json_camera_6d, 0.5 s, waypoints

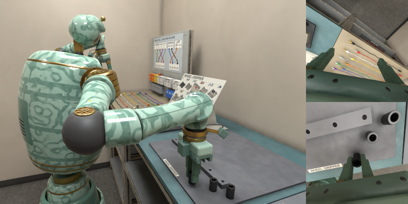R 117 219 575, 0 97 24, 35 22 -91, 19. L -305 -190 1260, 16 92 36, -65 -18 74, 110. Base. Camera 388, 0 -97 -24
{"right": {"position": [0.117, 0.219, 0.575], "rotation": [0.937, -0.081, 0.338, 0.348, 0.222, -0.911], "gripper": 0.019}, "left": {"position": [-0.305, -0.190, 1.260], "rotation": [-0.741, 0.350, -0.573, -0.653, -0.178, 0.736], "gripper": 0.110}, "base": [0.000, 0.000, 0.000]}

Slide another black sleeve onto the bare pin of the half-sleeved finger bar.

{"right": {"position": [0.123, 0.159, 0.638], "rotation": [0.937, -0.081, 0.339, 0.348, 0.223, -0.911], "gripper": 0.000}, "left": {"position": [-0.305, -0.191, 1.260], "rotation": [-0.741, 0.350, -0.573, -0.653, -0.178, 0.736], "gripper": 0.110}, "base": [0.000, 0.000, 0.000]}
